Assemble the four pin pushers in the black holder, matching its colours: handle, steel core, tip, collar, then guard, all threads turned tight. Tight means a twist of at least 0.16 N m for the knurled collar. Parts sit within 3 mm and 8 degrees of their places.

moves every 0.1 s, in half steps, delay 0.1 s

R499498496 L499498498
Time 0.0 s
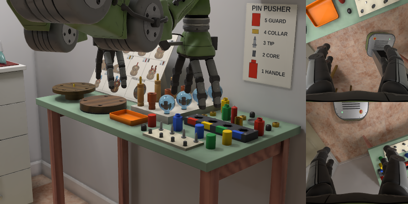C514 R523560494500600500463500593126t518426647i518574647m482574647r482426647e489513427 L467565567500600500537500407126t518574647i518426647m482426647r482574647e441523497

R499500492t500506500i500494500m500494500r500506500 L501498502
R498504482t500512500i500489500m500489500r500511500 L501498510
R494508466t500511500i500489500m500489500r500511500 L507498525502496499500
R493514445t500509499i500490499m500490499r500510499 L511498543502494499500
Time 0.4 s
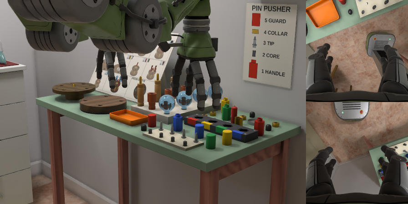C514 R523560492500600500463500593114t518435647i518565647m482565647r482435647e489513425 L467565569500600500538500407126t518574647i518426647m482426647r482574647e442523499

R491518433t500506500i500489500m500489500r500511500 L511498562500492500500
R489518432t500505500i500489500m500489500r500511500 L509498580500488500500
R490514446t500505500i500488500m500488500r500512500 L498496584502486499500
R494510464t500507500i500489500m500489500r500511500 L480496577502484499500
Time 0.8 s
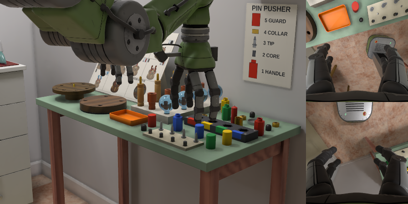C514 R521564478500600500463500593093t518444647i518552647m482552647r482448647e483516414 L470565585500600499545499411126t518574647i518426647m482426647r482574647e446521512

R495506479t500508500i500489500m500489500r500511500 L463498558502484499500
Rt500508500i500488500m500488500r500512500 L448498533502484499500
Rt500509500i500488500m500488500r500512500 L435496502503484501500e482508491
R499498496t500509500i500488500m500488500r500512500 L424496471503482501500e477512466
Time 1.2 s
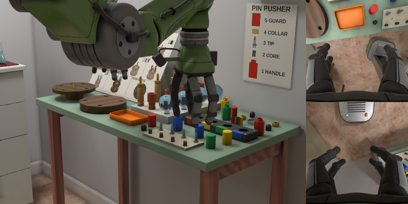C514 R521565475500600500463500593069t518453647i518538647m482538647r482462647e481517410 L461565596500600499555499417126t518574647i518426647m482426647r482574647e447519522

Rt500509500i500495500m500495500r500505500 L425498448502484499500e477512447
Rt500511500i500495500m500495500r500505500 L433498435500486500500e482510436
Rt500512500i500496500m500496500r500504500 L445498434501490502500e487508439
Rt500504499i500492498m500492498r500508498 L460500440499492503500e493506445
